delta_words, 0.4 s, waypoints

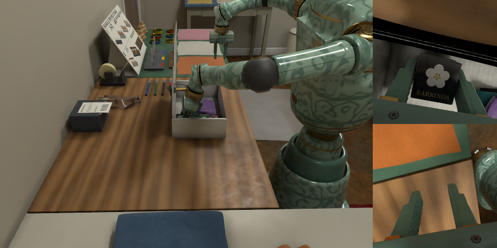R 164 535 1364, 0 100 1, 100 0 -2, 35. L -21 625 916, -34 94 -1, 0 1 100, 47. Base. Camera 648, 0 57 82, 100 0 0

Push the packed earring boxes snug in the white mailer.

R right 0 L right 3 up 10 open 8 B500500500
